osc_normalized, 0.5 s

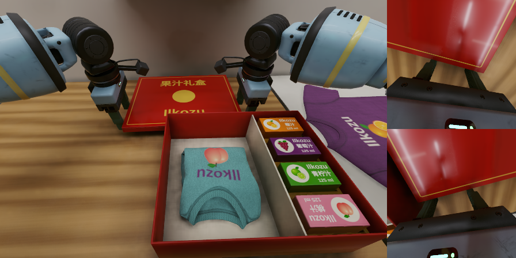R 641 -170 32, 13 2 -99, 99 2 13, 70. L 634 174 33, 14 -3 -99, -99 -1 -14, 68. Base. Head -3 43. Camera 229 -4 348, 73 -4 -68, -5 -100 0

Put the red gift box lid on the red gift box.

[0.042, -0.037, -0.019, 0.048, 0.028, 0.007, -0.79, 0.045, 0.039, -0.018, -0.048, 0.026, -0.006, -0.78, 0.000, 0.000, 0.000, 0.000, 0.000]
